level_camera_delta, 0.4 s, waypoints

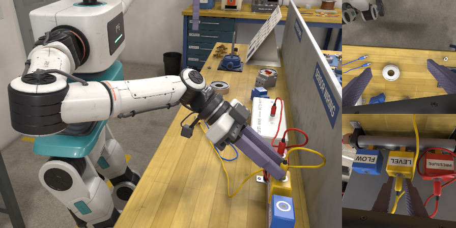R 229 399 498, 74 57 -36, 43 0 90, 26. L 104 264 1299, 0 100 0, 7 0 100, 128. Base. Camera 548, 0 48 88, 100 0 0

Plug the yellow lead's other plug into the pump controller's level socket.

R494493503500500500503 L500500500
